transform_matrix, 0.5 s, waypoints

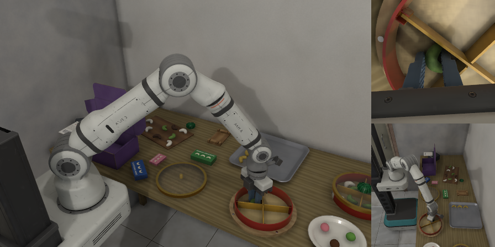R 406 -466 17, 1 0 -100, -48 -88 0, 22. Base. Camera -420 -696 835, 74 45 -51, 50 -87 -4
matrix: 0.876 -0.482 0.011 0.406 -0.482 -0.876 -0.001 -0.466 0.010 -0.004 -1.000 0.017; gripper: 0.022
base: 0.000 0.000 0.000

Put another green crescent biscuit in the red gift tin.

matrix: 0.876 -0.482 0.011 0.406 -0.482 -0.876 -0.001 -0.466 0.010 -0.004 -1.000 0.037; gripper: 0.028
